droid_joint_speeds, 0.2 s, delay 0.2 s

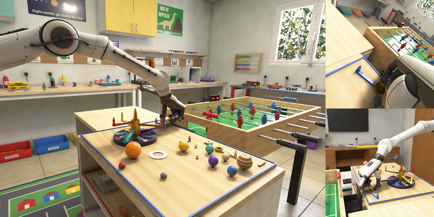R joints -4 62 52 13 38 -42, 887 124 787, -1 4 -100, 93 37 0, 21, tips 24 37 154, 24 97 156, 9 62 105, -14 57 94, -30 56 85. Torso joints 452. Base. Camera 292 -677 1101, 56 80 -21, 82 -57 2

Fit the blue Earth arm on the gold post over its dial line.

[0.00, -0.01, 0.03, 0.02, -0.02, -0.01, 0.84, 0.000, 0.000, 0.000, 0.001, -0.005, 0.000, 0.000, 0.000, 0.000, 0.000, 0.000, 0.000, 0.000, 0.000, 0.000, 0.000, 0.000, 0.000, 0.00]
